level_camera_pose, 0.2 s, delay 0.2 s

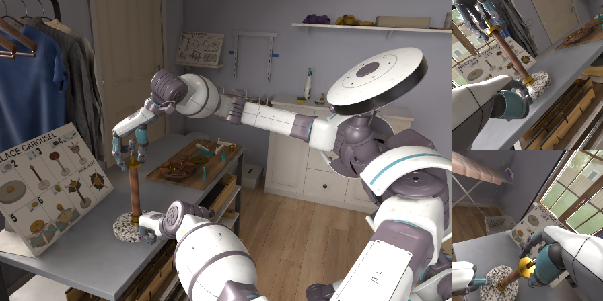R -267 411 906, -1 100 0, -98 -1 -20, 12, tips -1 35 153, 44 79 154, 9 55 87. L -195 639 797, -20 97 16, 76 26 -60, 0, tips 45 -96 117, 40 -137 149, 7 -49 81. Base. Camera 1469, 1 37 93, 100 -4 0
R433603477499600500402499480012t500500500i500500500m500500500 L451660449480597516576526440000t500500500i500500500m500500500 B500500500

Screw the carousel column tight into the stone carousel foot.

R433603477499600500402500480003t517506499i488495497m500500499 L451662449483598513577521439000i500510503
